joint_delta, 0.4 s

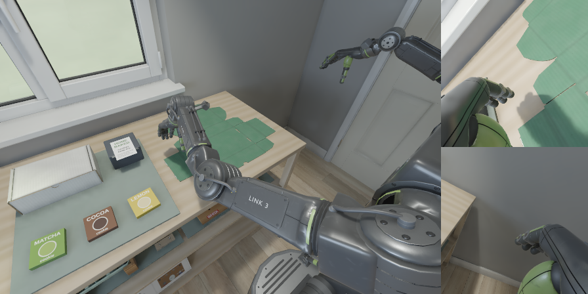R joints 47 82 -30 96 78 -60 22, 512 -480 1058, 20 12 -97, 97 -14 18, 96, tips 15 -12 123, 21 106 124, 4 106 125, -13 107 122, -28 104 102. L joints 66 14 -41 44 29 -71 16, 699 219 875, -11 11 -99, -99 -1 11, 96, tips 15 12 123, 21 -106 124, 4 -106 125, -13 -107 122, -28 -104 102. Torso joints 404. Base. Camera 104 454 1425, 58 -45 -68, -60 -80 2

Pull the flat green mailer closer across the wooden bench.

R558309456356360474488500 L499501500502500499500500 B500500500
